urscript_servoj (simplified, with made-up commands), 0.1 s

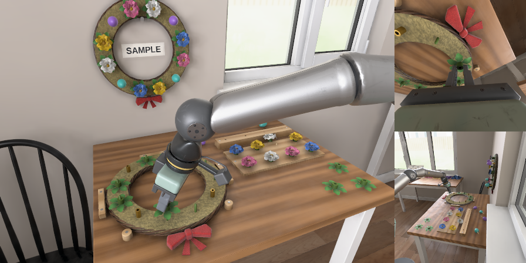R joints -27 57 -2 50 -5 53 19, 740 316 74, 34 5 -94, -17 99 0, 14. Torso joints 410. Base. Camera 483 645 454, 42 -79 -45, -88 -47 0
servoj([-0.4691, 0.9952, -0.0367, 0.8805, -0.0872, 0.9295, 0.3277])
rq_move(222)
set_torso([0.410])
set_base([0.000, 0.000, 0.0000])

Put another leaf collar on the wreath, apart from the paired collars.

servoj([-0.4688, 0.9998, -0.0367, 0.8788, -0.0871, 0.9269, 0.3280])
rq_move(255)
